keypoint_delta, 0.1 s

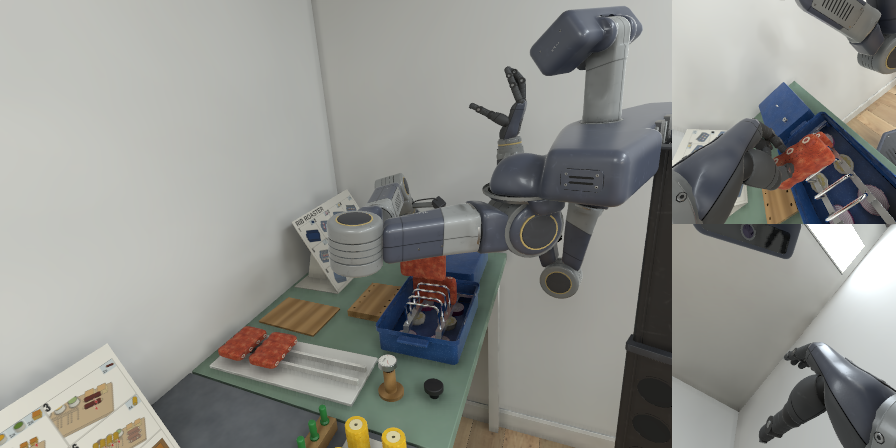R 399 63 1093, -54 -74 40, 66 -67 -34, 96, tips 15 -12 123, 21 106 124, 4 106 125, -13 107 122, -28 104 102. L 173 447 988, 0 100 3, -54 3 -84, 5, tips 15 -39 124, 15 -73 125, 6 -45 62, -10 -42 56, -22 -41 51. Base. Camera 694, -4 33 94, 99 13 0

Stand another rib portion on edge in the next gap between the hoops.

R500500500500501500500500500t500500500i500500500r500500500 L512504502514500513506498506t502479491i503523493m500500500r500500500l501501501 B500500500
